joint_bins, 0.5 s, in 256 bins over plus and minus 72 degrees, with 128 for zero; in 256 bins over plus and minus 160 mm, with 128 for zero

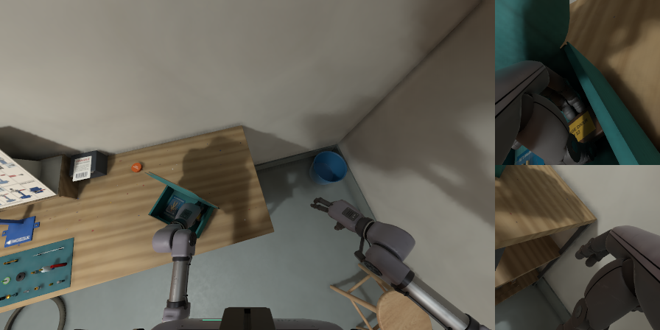R joints -51 60 136 34 -28 2, 278 -300 153, 8 8 -99, 76 64 11, 96, tips 15 -13 123, 26 105 124, 5 106 125, -11 40 67, -27 38 59. L joints -31 -4 118 10 -51 -34, 292 234 20, 5 11 -99, -91 41 0, 39, tips 15 -19 124, 23 -73 125, 5 -73 125, -12 -42 56, -28 -40 51. Torso joints 684. Base. Head 0 69. Camera 216 0 851, 36 0 -93, 0 -100 0

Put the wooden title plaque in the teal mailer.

128 128 128 128 128 128 255 128 128 128 128 128 128 128 128 128 128 128 128 128 128 128 128 128 128 128 128 128 136 128 134 128 129 123 128 128 122 128 128 129 133 128 129 132 128 128 128 128 128 128
